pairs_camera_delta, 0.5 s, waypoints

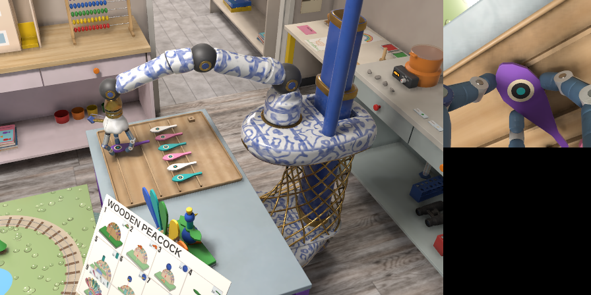R -376 1 1756, -2 78 62, 64 -47 61, 49, tips 0 -32 146, 30 18 147, -27 15 146. Base. Camera 1140, 2 -78 -62

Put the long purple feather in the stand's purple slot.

position x=+0 y=-14 z=-11 rotation rx=+0.0 ry=+0.0 rz=+0.0 grip=-15 thumb thumb_x=+0 thumb_y=+4 thumb_z=-1 index index_x=-9 index_y=-6 index_z=-3 middle middle_x=+5 middle_y=-2 middle_z=-1
